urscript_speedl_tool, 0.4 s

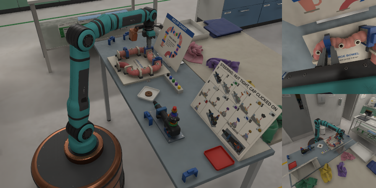R 51 896 1638, 1 100 -2, 39 -2 -92, 11. Base. Camera 1848, 0 63 78, 100 0 0

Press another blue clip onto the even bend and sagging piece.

speedl(in_tool([-0.002, 0.000, 0.044, 0.00, 0.00, 0.00]), a=5)
rq_move(255)
set_base([0.000, 0.000, 0.000])
